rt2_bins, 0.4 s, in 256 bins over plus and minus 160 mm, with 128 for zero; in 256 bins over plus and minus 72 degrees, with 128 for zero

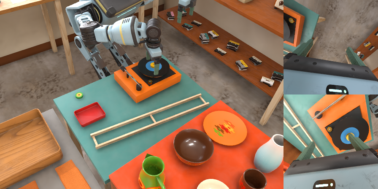R 613 -274 181, 0 2 -100, -85 53 1, 110. L 530 123 248, 0 0 -100, 0 100 0, 110. Camera 1231 -1097 1030, -44 54 -72, 75 66 3

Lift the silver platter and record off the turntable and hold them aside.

0 128 127 129 126 128 128 0 128 128 128 128 128 128 0
